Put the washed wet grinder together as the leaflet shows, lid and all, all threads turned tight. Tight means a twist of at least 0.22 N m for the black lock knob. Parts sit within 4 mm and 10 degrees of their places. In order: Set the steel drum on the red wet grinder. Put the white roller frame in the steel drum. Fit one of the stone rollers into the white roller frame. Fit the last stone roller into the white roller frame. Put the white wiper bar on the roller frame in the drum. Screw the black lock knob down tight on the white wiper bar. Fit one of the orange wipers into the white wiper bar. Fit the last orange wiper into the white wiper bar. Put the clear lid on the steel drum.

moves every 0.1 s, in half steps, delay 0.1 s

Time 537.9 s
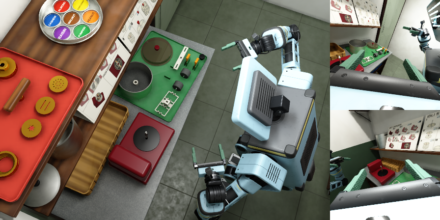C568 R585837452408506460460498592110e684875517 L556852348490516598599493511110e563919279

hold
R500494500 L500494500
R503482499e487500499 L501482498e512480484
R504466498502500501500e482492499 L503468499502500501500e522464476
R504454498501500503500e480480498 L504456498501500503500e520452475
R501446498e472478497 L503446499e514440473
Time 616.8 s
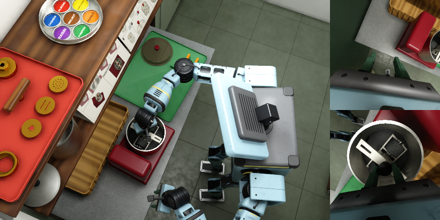C568 R485902381500600500407501463036e532847441 L499876292459591509521500598050e562837223

R499504495499580502500
R499504495499580502500
R498504496501578503500
R498504496501578503500
R498504496501578503500
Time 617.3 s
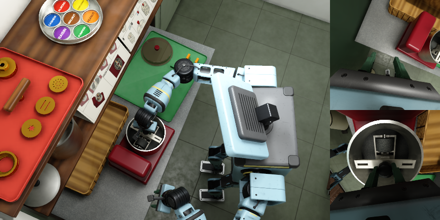C568 R485902381501600500406501535036e532848441 L499876292459591509521500598050e562837223

R498504496501580503500
R498504496501578503500
R498504496501578503500
R498504496502578504500
R498504496502580504500
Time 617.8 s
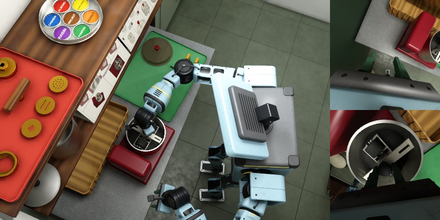C568 R485902381501600499454501589036e532850441 L499876292459591509521500598050e562837223

R498502496501580503500
R498504496501578503500
R497504498502580501500
R497504498502578501500
R497504498502578501500
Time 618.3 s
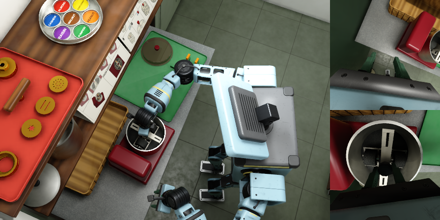C568 R485902381501600499526500597036e532851441 L499876292458591509521500598050e562837223

R497504498502580501500
R497504498502580501500
R497504498502580501500
R497504498502578501500
R498504499502578501500
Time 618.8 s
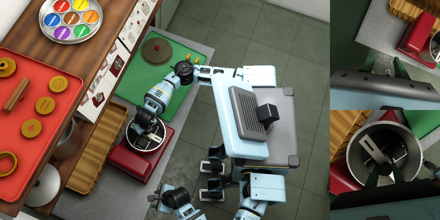C568 R485903380500600500584500554036e533853441 L499876292458591509521500598050e562837223

R498504499502580501500
R498504499500580500500
R498504499500578500500
R498504499500558500500
R499504497500528500500
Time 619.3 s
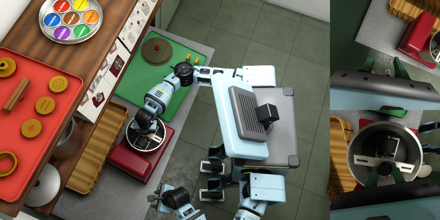C568 R485903380500600500599500486036e533854440 L499876292459591509521500598050e562837223

hold
hold
R500500500
hold
hold
hold
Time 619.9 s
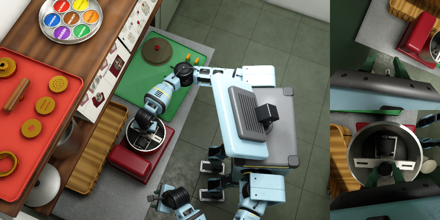C568 R485903380500600500598500479036e533855440 L498876292459591509521500598050e562837223

R498500499500500500510
hold
R500500500
hold
R500502500500494500500
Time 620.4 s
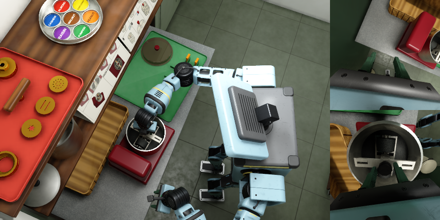C568 R485902380500600500598500479046e533855440 L498876292459591509521500598050e562837223

R500502500500460500500
R500504500500418500500
R500502500498398499500
R500500500498394499500
R500500500500392500500
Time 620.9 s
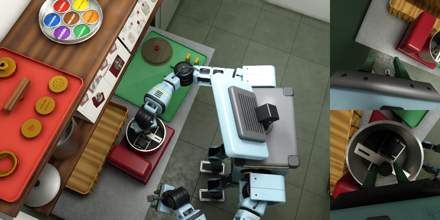C568 R485903380500600500592500538046e533854441 L499876292459591509521500598050e562837223

R500500500500392500500
R500500500500392500500
R500500500498394499500
R500500500499394497500
R500500500500392500500
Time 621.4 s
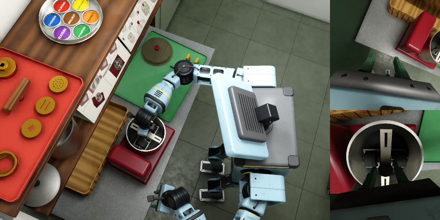C568 R485903380500600500516500599046e532851441 L499876292459591509521500598050e562837223

R500500500500394500500
R500500500500394500500
R498500499498392499500
R500500500499394497500
R500500500501394498500
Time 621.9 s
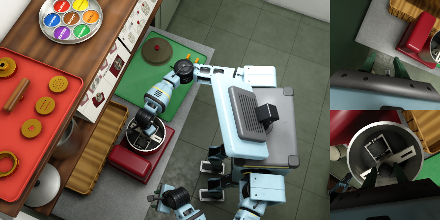C568 R485903380500600500425500566046e532849441 L499876292459591509521500598050e562837223

R500500500500394500500
R500500500498394499500
R500500500498392499500
R500502500500392500500
R500502500500394500500
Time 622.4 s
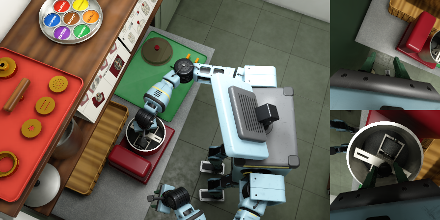C568 R485903380500600500404500472046e532848441 L499876292459591509521500598050e562837223

R500500500499394497500
R499498502499394497500
R500500500500394500500
R500500500500394500500
R500500500500392500500
